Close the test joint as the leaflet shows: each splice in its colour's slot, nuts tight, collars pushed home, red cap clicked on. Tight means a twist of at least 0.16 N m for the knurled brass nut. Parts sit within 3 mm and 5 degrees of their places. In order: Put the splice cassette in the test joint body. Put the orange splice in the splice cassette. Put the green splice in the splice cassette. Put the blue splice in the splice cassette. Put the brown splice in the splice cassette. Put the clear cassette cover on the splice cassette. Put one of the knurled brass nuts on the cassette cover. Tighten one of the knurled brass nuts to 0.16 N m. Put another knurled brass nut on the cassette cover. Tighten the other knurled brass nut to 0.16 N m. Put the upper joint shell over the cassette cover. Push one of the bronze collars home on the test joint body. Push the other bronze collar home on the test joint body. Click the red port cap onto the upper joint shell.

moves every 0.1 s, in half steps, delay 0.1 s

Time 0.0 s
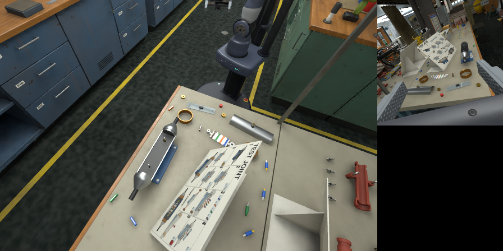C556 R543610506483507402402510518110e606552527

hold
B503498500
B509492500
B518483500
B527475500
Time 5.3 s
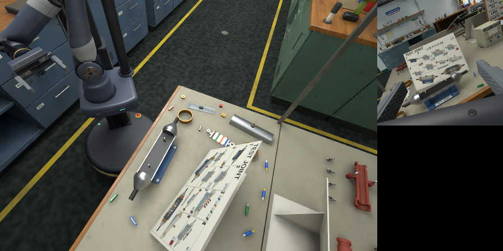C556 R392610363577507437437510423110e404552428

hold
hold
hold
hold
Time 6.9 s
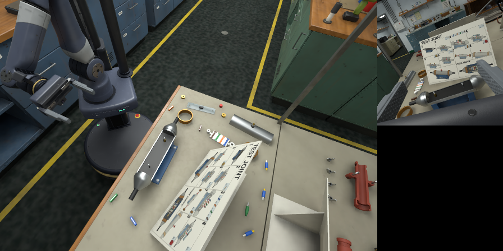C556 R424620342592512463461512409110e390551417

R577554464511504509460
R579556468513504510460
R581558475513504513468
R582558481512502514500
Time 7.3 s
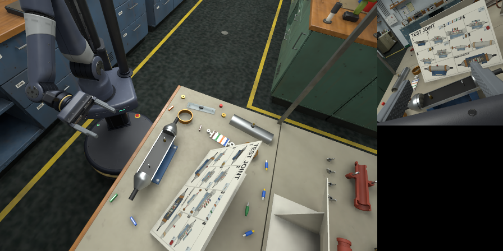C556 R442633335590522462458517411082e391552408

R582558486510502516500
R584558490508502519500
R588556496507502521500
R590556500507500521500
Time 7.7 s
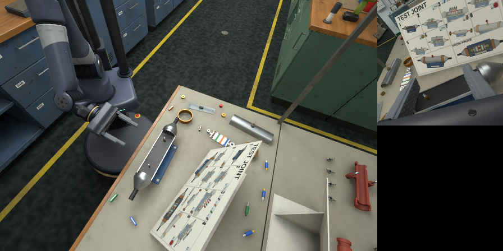C556 R461645333586537464456517412068e398553400

R590554505507500521500
R592554509504502521500
R594552513504502521500
R594548516503502522500
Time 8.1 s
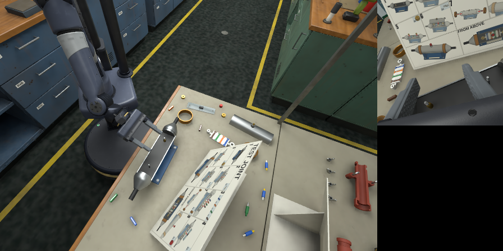C556 R481657335579551465453513413068e410557394

R596546520503502522500
R598544524503502522500
R597540526502504520500
R597536529501506518500
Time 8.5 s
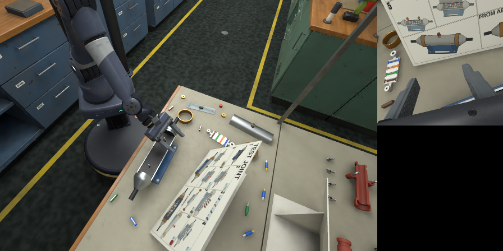C556 R503667340569563465450506414068e424561393

R596536533502506520500
R595532535504506518500
R596528533503508515500
R597528536504508514500
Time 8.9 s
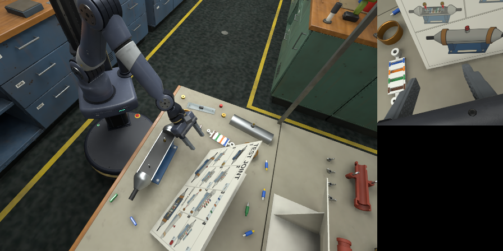C556 R524674347557573463445500416068e440569396

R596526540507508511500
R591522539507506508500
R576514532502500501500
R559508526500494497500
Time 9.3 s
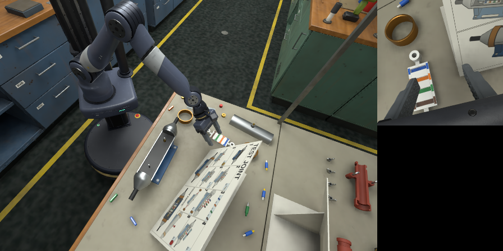C556 R544680356551578463442500418068e454578399

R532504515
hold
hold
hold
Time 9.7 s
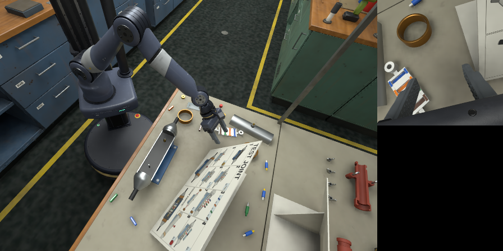C556 R548681358553577464444500417068e456580399

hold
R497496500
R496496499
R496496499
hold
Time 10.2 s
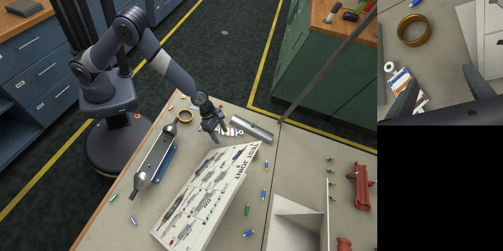C556 R548680357553577464444500417068e455580399

hold
hold
R502492504494498495500
R507488508489494491500
R511486512490490490500
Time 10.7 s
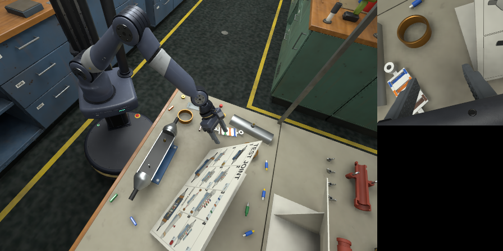C556 R548679358555575463445499417068e455580400

R514486514492486488500
R518488516493484487500
R516492518497484488500
R515494520500482490500
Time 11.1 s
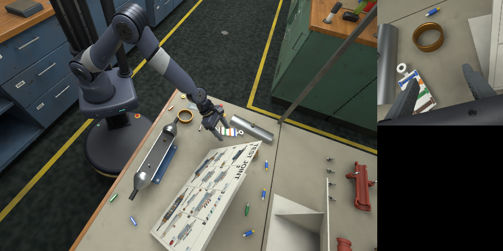C556 R552677361565567465454499411068e455579400

R515494520499482492500
R514498518502484494500
R510502516502484497500
R510502516503484500500
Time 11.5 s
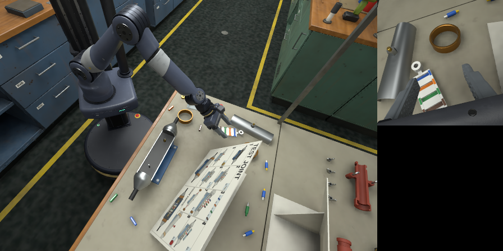C556 R556677365573564474465502406068e456580399

R512502517505484504500e505506494
R514504518506482505500
R509508520506480512500
R511502519503482515500
